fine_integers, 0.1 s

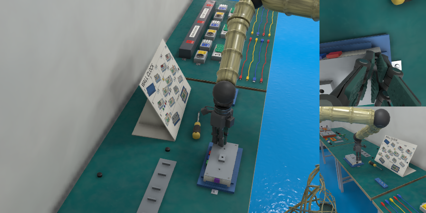R 545 -88 63, -1 0 -100, -46 -89 1, 8. Base. Camera 480 1161 1105, 20 -79 -58, -97 -25 0
54488,-8807,6267,30476,-7405,-212,755,0,0,0

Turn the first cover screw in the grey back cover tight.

54792,-8078,6144,28100,-14261,-320,0,-6,0,-3
